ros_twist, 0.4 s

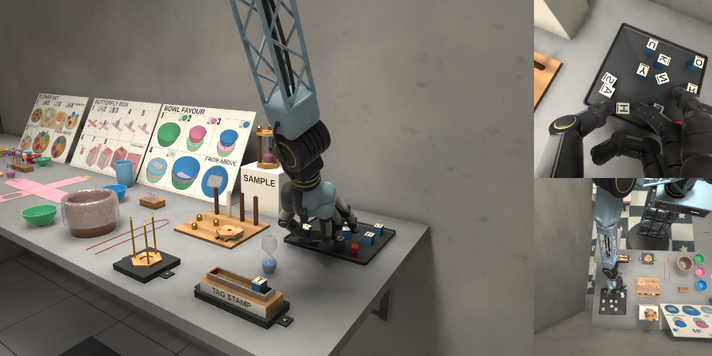R 758 -233 35, 44 22 -87, 50 -86 3, 29, tips 0 -27 176, 30 91 178, 0 25 178, -30 -25 119. Base. Camera 88 -767 423, 67 69 -29, 71 -70 -1

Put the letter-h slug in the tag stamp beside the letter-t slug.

twist: {linear: {x: 0.000, y: 0.000, z: 0.000}, angular: {x: 0.00, y: 0.00, z: 0.00}}
gripper: {position: 0.016}
thumb: {thumb_x: 0.000, thumb_y: 0.019, thumb_z: 0.000}
index: {index_x: 0.000, index_y: 0.000, index_z: 0.000}
middle: {middle_x: 0.000, middle_y: -0.019, middle_z: 0.000}
ring: {ring_x: 0.000, ring_y: 0.000, ring_z: 0.000}
cmd_vel: {linear: {x: 0.000, y: 0.000}, angular: {z: 0.000}}
